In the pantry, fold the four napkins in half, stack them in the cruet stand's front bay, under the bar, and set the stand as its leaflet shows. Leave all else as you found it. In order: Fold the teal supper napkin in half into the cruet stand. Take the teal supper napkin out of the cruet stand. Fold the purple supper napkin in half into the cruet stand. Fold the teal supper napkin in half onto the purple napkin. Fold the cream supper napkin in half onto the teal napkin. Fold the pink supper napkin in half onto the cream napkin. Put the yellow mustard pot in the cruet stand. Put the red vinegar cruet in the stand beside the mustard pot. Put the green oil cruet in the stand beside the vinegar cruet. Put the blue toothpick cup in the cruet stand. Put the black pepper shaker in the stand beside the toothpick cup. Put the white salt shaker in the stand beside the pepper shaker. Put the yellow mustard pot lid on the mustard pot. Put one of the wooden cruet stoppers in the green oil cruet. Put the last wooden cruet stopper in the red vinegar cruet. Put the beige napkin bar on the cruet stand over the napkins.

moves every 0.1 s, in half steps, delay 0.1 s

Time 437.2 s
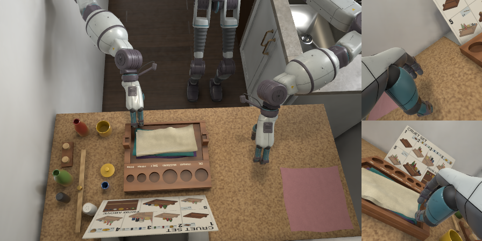C566 R461779370502594466504466406019t521539653i530578654m506577654e396736509 L588778336500599489498511599079t521492653i530392655m506392655e682710434

L567518440506500500500
L567518438506500500500
L565520438506500500500e495510495
L563522441506500500500e490508492
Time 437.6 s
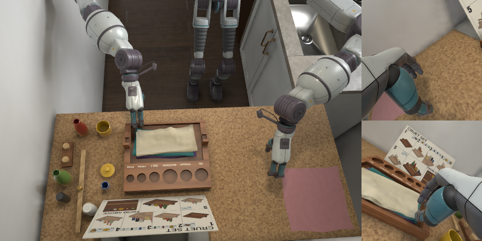C566 R461779370502594466504466406019t521539653i530578654m506577654e396736509 L602782323500600494498506600079t521492653i530392655m506392655e682713434

L563526441
L563532441504498499500
L560540444
L555542447500500500500
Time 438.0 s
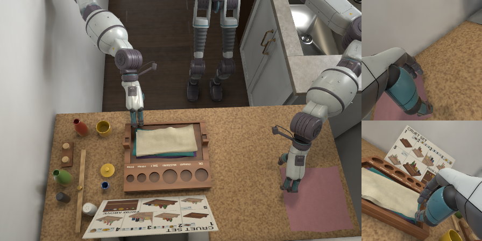C566 R461779370502594466504466406019t521539653i530578654m506577654e396736509 L615788311500600499497501600079t521492653i530392655m506392655e679718432

L544546460
L530542472e488522493
L516534483e490514494
L508522490
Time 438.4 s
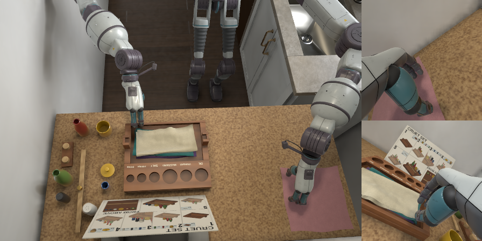C566 R461779370502594466504466406019t521539653i530578654m506577654e396736509 L624797303500600499498501600079t521492653i530392655m506392655e676723430

L503512497
hold
L500500500
hold
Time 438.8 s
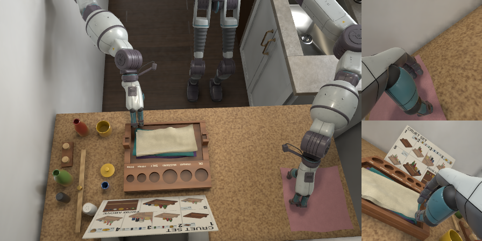C566 R461779370502594466504466406019t521539653i530578654m506577654e396736509 L624799302500600499498501600079t521492653i530392655m506392655e676724430

L500502500
L500506500
L500512500
L500512500
L500510500
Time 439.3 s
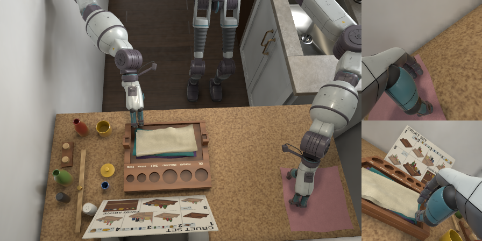C566 R461779370502594466504466406019t521539653i530578654m506577654e396736509 L624801302500600499498501600079t521492653i530392655m506392655e676725430

hold
hold
hold
L500502500
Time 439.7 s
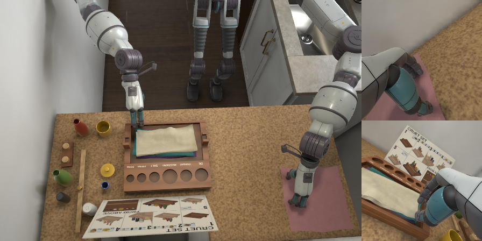C566 R461779370502594466504466406019t521539653i530578654m506577654e396736509 L624802302500600499498501600079t521492653i530392655m506392655e676725430

L500504500
L500506500
L500508500
L500508500
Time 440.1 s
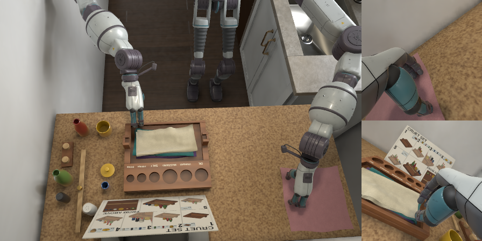C566 R461779370502594466504466406019t521539653i530578654m506577654e396736509 L624802302500600499498501600080t521492653i530392655m506392655e675726430

L500510500
L499510502
L493510506
L488510511m500500499
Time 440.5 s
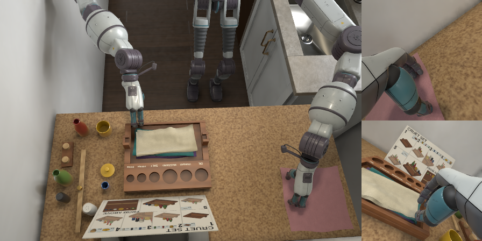C566 R461779370502594466504466406019t521539653i530578654m506577654e396736509 L624802303500600499498501600079t520491653i530392655m506391655e675726430

L484510518t502502500
L477510524
L472510530t504506500
L467508533t505506501m500500501
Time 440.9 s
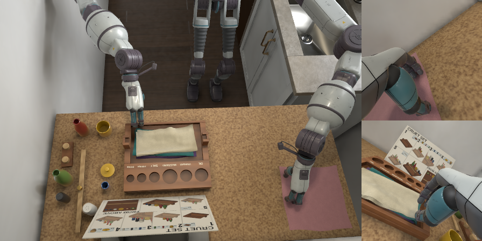C566 R461779370502594466504466406019t521539653i530578654m506577654e396736509 L620802307501600499498501600076t518489653i530392655m506391654e677725431

L466508537500498500500t506507501
L466510537
L466510537t506506500
L464510538
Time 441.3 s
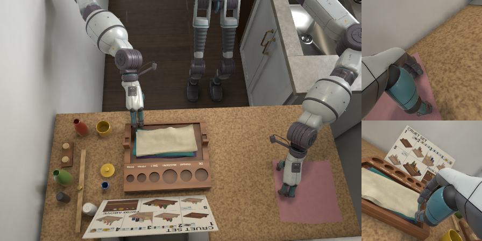C566 R461779370502594466504466406019t521539653i530578654m506577654e396736509 L614802314501600499497501600079t520491654i530392655m506391655e680725432

L464510538
L464510538t505505500
L464508538
L464510538m501501499
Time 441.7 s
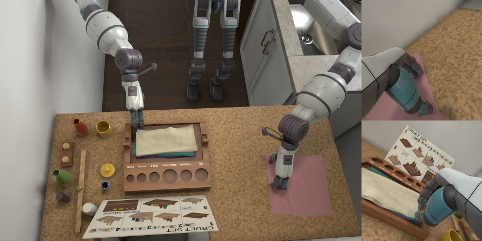C566 R461779370502594466504466406019t521539653i530578654m506577654e396736509 L606802322501600499498501600080t522493653i530392655m505391655e681724433

L466510537
L467510539
L465510540m500499500
L464510538t503504500
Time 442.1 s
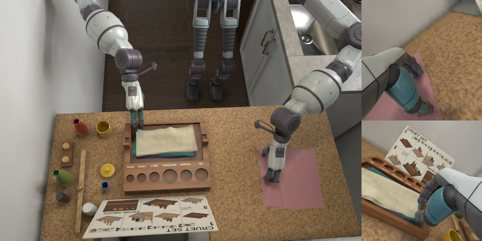C566 R461779370502594466504466406019t521539653i530578654m506577654e396736509 L600802329501600499498501600080t522493653i530392655m506392654e682725434

L464510538
L464510538
L465510540
L465510540
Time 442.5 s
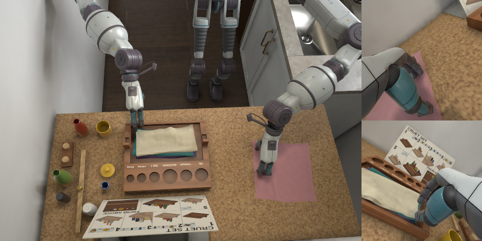C566 R461779370502594466504466406019t521539653i530578654m506577654e396736509 L593802336500600499497501600080t522493653i530392655m506392654e682725434

L464510538498498500500t503504499
L464510538
L464510538
L464508538t503504500
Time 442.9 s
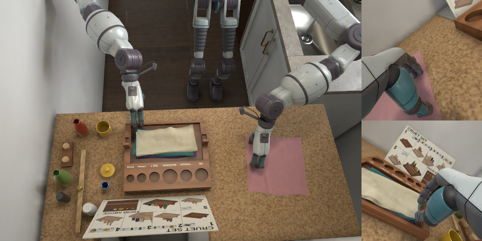C566 R461779370502594466504466406019t521539653i530578654m506577654e396736509 L586802343500600499497501600080t521493652i530392655m506392654e681726433

L465508540
L467508539t503503501
L466508537
L464510538
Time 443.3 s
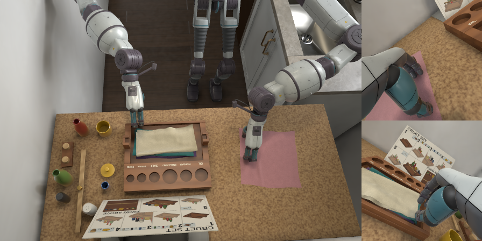C566 R461779370502594466504466406019t521539653i530578654m506577654e396736509 L579802351500600499497501600080t521493653i530392655m506392654e680727432

L464510538
L465510540500498500500
L465510540t504504500
L466508537
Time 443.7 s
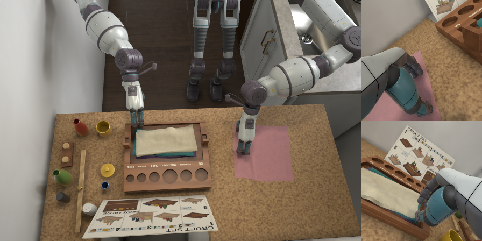C566 R461779370502594466504466406019t521539653i530578654m506577654e396736509 L573802358500600499496501600079t521492653i530392655m506392654e677728431

L471508532
L476508527
L483508521t504504500
L487508514t505504500
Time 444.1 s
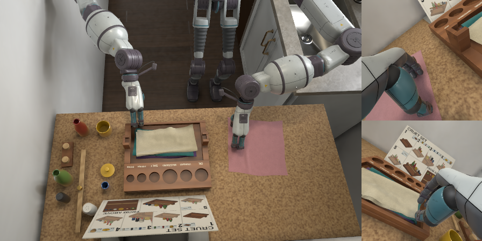C566 R461779370502594466504466406019t521539653i530578654m506577654e396736509 L568802363500600499496501600080t521492653i530392655m506392654e675729430

hold
hold
hold
L497508505
L494508508
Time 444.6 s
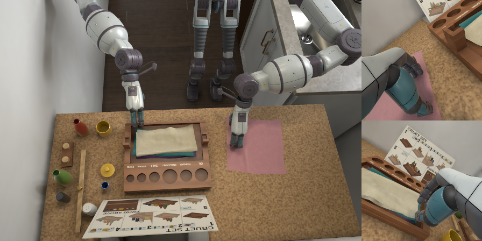C566 R461779370502594466504466406019t521539653i530578654m506577654e396736509 L567802364500600499496501600080t521492653i530392655m506392654e675729430

L491508513500496500500
L487508516
L484508518498494499500
L483508521500494498500m500501501
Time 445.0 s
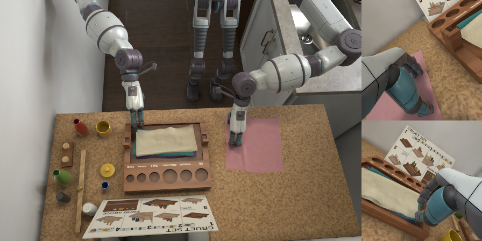C566 R461779370502594466504466406019t521539653i530578654m506577654e396736509 L565802367500600499494501600081t522493653i530392655m506391654e673730429

L481508523500494500500t503503500
L481508523500494500500
L481508523500494500500t501502500m500501500
L483510521500494500500
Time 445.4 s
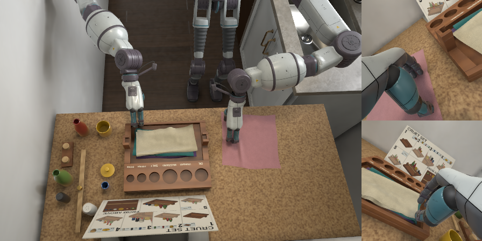C566 R461779370502594466504466406019t521539653i530578654m506577654e396736509 L562802371500600499490501599081t523493653i530392655m506391655e670731428

L483510521500494500500m500502500
L481508523500494500500t502503500
L481508523500494500500
L483508521
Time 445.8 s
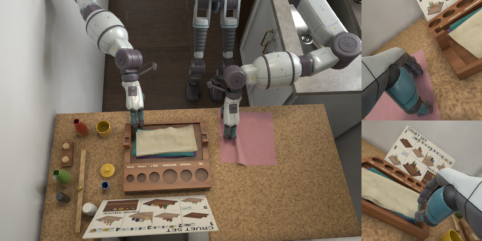C566 R461779370502594466504466406019t521539653i530578654m506577654e396736509 L559802375500600499486501599079t521492653i530392655m506391655e667732426

L486510518500496500500t503504500
L489508515m500502500
hold
L495508505500498498500
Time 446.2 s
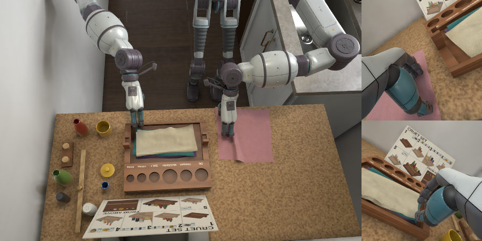C566 R461779370502594466504466406019t521539653i530578654m506577654e396736509 L557802377500600499484501599079t522492653i530392655m506391655e665732426

Lt502504500
hold
hold
L499498502500500500500t502505500
L499494502
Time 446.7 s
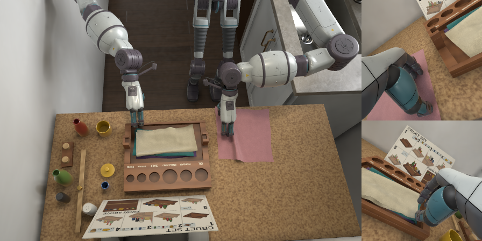C566 R461779370502594466504466406019t521539653i530578654m506577654e396736509 L556802377501600499484501599079t522492653i530392655m506392655e665732425

L500486502t501502500
L505480503t499497500m500499500
L505482503
Lt498497500
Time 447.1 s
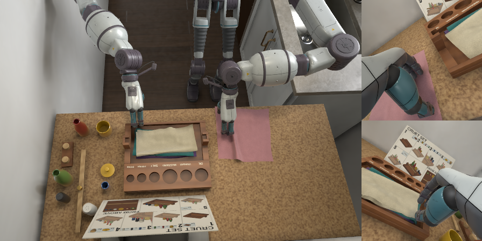C566 R461779370502594466504466406019t521539653i530578654m506577654e396736509 L557799378501600499484501599082t523495653i530392655m506392655e666731426

hold
hold
hold
R505498505t500499500i500501500m500501500 L502498501498500500500t500499500i500502500m500502500
R511496512t500495500i500505500m500505500 L507494502t500495500i500506500m500505500
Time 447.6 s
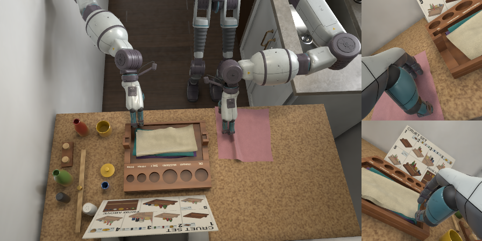C566 R461779370502594466504466406019t521539653i530578654m506577654e396736509 L557798378501600499484501599080t521493653i530392655m506392655e666731426

R519492520502498501500t500492500i500507500m500508500 L512488505496502499500t500492500i500509500m500509500
R527490524 L517482508494504500500t500489500i500505500m500510500
R541492531 L526480512492506500500t500496500i500505500m500505500e533484514
R554498534502498500500 L534482514490506501500t500497500i500505500m500504500e540484519
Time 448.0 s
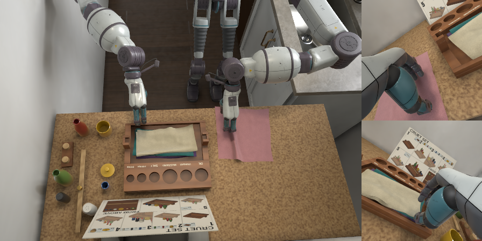C566 R465778374502594467505467406033t521531653i530584654m505585654e396735510 L560795379501600495486505599063t521484653i530400655m506402655e670729428

R562502532 L539484515489506499500t500497500i500504500
R565506527500498500500 L541488516489506499500
R564508523498498500500 L541490516491506498500t500498500i500502500m500501500
R563512521498496500500 L541494516491506498500t500494499i500505499m500502499
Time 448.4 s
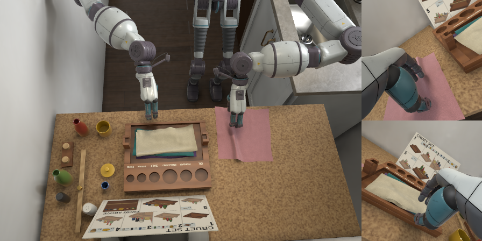C566 R478778380503594467507467406034t521531653i530585654m505586654e397739507 L568792382501599487490513599056t522481653i530404655m506404655e680727433

R563512521498496500500 L541494516492506500500t500499500i500501500m500500499e547492529
R565512521498496500500 L542498518492506500500i500498500m500499500e547492531
R565510521498496500500 L542498518492506500500
R565512521496498499500 L542502520491506498500
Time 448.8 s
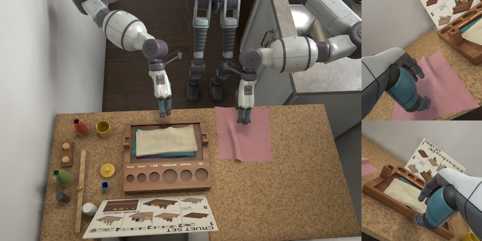C566 R492780384503594465509465407034t521531653i530585654m505586654e400747501 L576791385501598481495519598054t521479653i530405654m506404654e690726439

R565512521496498499500 L541502523492506500500
R564512523496496499500e521540470 L539502525490506501500
R562512524496496499500e522538472 L539502525490506501500
R564514523496496499500e526544471 L539504525492506500500
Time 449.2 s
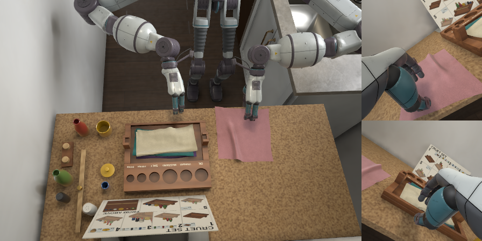C566 R506783389505592462511462408034t521531653i530585654m505586654e404756495 L585791390500597474499526596055t521480653i530404654m506404654e700728447

R563516521494496500500e529550470 L539504525492506500500
R563518521494496500500e532552471 L539506525490506501500
R561518522494496500500e534554473 L537508526490506501500
R563518521494498500500e536556472 L539506525488506501500
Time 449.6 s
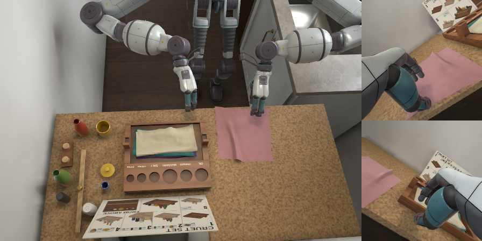C566 R519786393506591458513458410034t521531653i530585654m505586654e410767490 L593792395498594467503533594055t521480653i530404654m506404654e709729457

R563522521494498500500 L539510525488506501500
R563520519492496500500 L541510523485504500500e540510554
R563522519491496498500 L538518519485504500500e536518553
R562522517491498498500 L535524516484504502500e532524554
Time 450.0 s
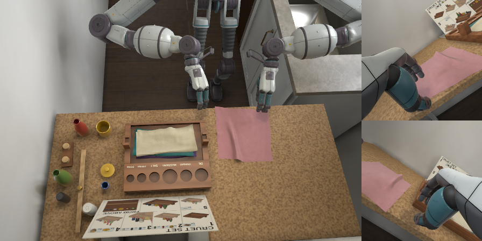C566 R532790397508588454515453413034t521531653i530585654m505586654e419779485 L601793399497591458507542590055t521480653i530404654m506404654e717732468

R562524515493498498500 L531532515484504502500e529524548
R562526515491498498500 L528536512484502502500
R555534513489498499500 L520540505484502502500
R546544509487498499500 L512542499484500502500
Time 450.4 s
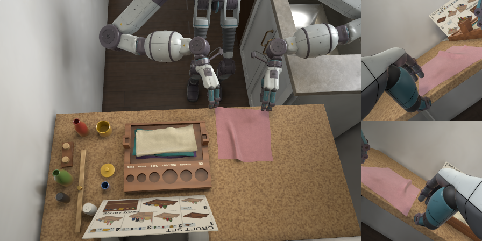C566 R546796400510585449516448416034t521531653i530585654m505586654e429792483 L607800402495585448508552585055t521480653i530404654m506404654e722738477

R530542497487500497500e523536517 L506536492486500501500
R515538488489500497500 L501528489490500501500
R505528486493500498500 L499520490494500501500
R501522489496500499500 L499514494496500501500
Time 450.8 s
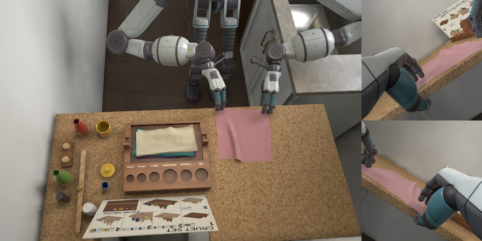C566 R551804399511581442516441421034t521531653i530585654m505586654e432798486 L608806400494580441508560580055t521480653i530404654m506404654e721743478

hold
hold
hold
R498502500 L500502500
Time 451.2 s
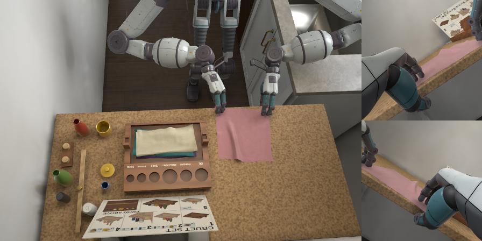C566 R551805398511580441516440422034t521531653i530585654m505586654e433798486 L608807399494580440508561579055t521480653i530404654m506404654e721744478

R500504498 L500504498
R500506498 L500506500
R500506500 L500504500
R500506502 L500504500
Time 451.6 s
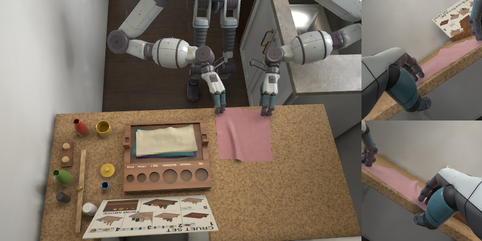C566 R551807398511580441516440422034t521531653i530585654m505586654e433798487 L608808399494579440508561579055t521480653i530404654m506403654e721744478

R500504500 L500506500m500501500
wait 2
Rm501499500 Lm500502500
hold
Rm500498500 Lm500503500
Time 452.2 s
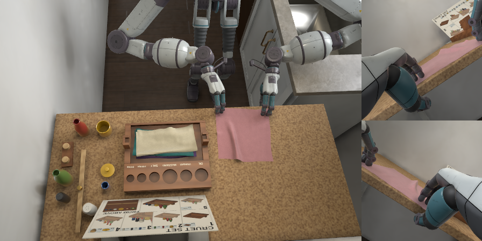C566 R551807398511580441516439422035t521531653i530585654m506586654e432799487 L608808399494579439508561579056t521480653i530404654m506403654e721745478

R502502500t500505500i500497500m500497500 L500504500t500496500i500503500m500504500
R502502501t500506500i500496500m500493500 L500502502t500493500i500507500m500507500
R501500504i500496500m500495500 L501500504t500490500i500510500m500506500
R501500506t500505500i500495500m500499500 L500500506t500489500i500512500m500500499
R501500506t500504500i500495500m500500499 L500500508t500497500i500501500m500502499
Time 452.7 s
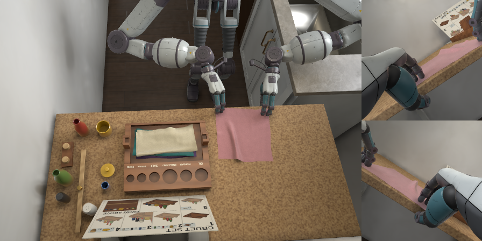C566 R551807398511579440516439422027t521536653i530581655m506585656e432799487 L608808400494579439508561579046t521473654i530408655m505405655e721745478

R501500506t500501500i500499500m500497499 L500502508t500495499i500506499m500504499
R501500506t500504499i500496499m500495499 L500502506t500495499i500507499m500506500
R501500504t500501500m500496500 L499500504t500495499i500507499
Ri500496500m500495500 L500500506t500496499i500507499m500505500
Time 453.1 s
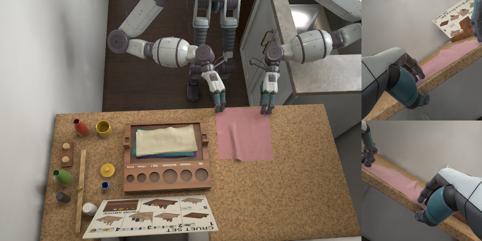C566 R552806399512580441516439422021t522540653i530579655m506582655e433799488 L608807401494579439508561579039t522468653i530409655m505408654e721745478

Rm500494500 L500502506t500498499
Rt500503499i500497499m500497499 L498502507t500498499i500506499
Rt499500500i500498500m500494499 L498502507t500498500i500506499m500504499
R500500500500500500500t500499500i500498499 L501500498500500500500t500497500i500506499
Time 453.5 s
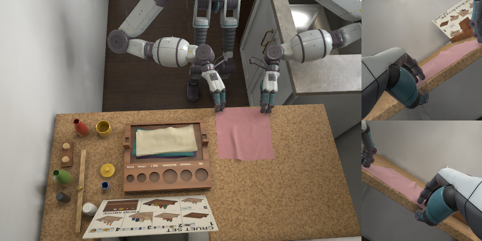C566 R552806400511580440516439422018t522541653i530577655m505581656e433799488 L608807402494579439508561579033t522465652i530412655m505410655e722745479

R500500500m501493498 Lt500496500i500507499m501504499
Rt500499500m501493497 L501502498t500495499i500507499m501504499
Rm501493497 Lt500499500i500504500m500502500
Ri500501501m500493498 Lm500502500
Rt500498500i500503501m500495498
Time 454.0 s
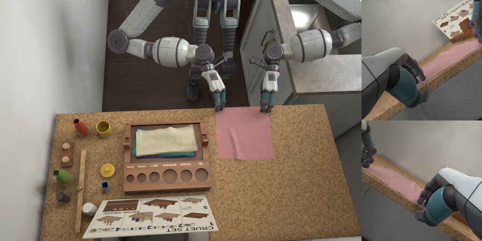C566 R552806399512579440516439422017t521540653i529576655m506578655e433799488 L608807402494579439508562578028t522463652i530415655m506413654e722745479

R500500500t500494500i500506500m500500498 L502502500t500501500i499502499m500501500
R500498502t500492500i500507500m500503498 L500500502t500507501i499498500m500498500
R500496500t500494500m500505499 L500498500t500511501i500494500m500496500
R499498496m500506501 L501498498t500511501i500494500m500496500
R499500494 L501500496m500497500
